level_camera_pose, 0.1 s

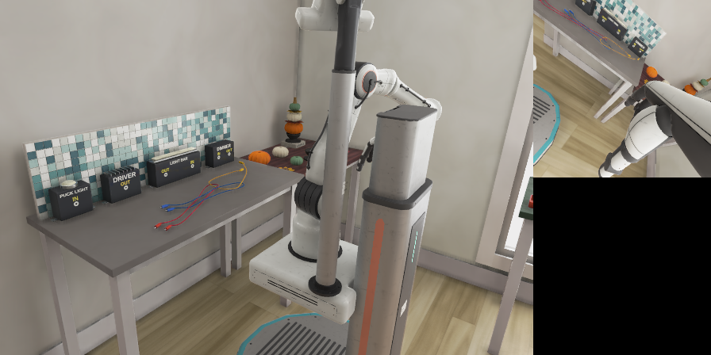R 453 492 1425, 0 100 0, -80 0 60, 99, tips 21 -16 175, 21 148 176, 9 62 105, -14 57 94, -31 56 84. Base. Camera 615, 1 35 94, 100 -2 0
R613623606500600500420500560099t500500500i500500500m500500500r500500500l500500500 B500500500

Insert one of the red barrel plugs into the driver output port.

R612623606500600500420500560091t500506501i500487502l500499500
